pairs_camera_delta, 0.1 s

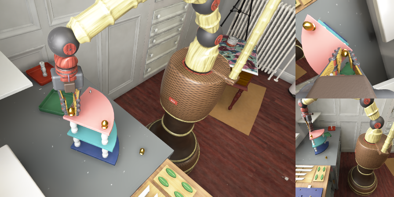R -284 40 755, -19 71 68, -90 16 -41, 23. Base. Camera 1628, 14 -70 -70

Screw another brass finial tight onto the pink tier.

position x=+0 y=+1 z=+1 rotation rx=-5.9 ry=+20.3 rz=+19.5 grip=-23 | base forward=+0 left=+0 turn_left=+0.0
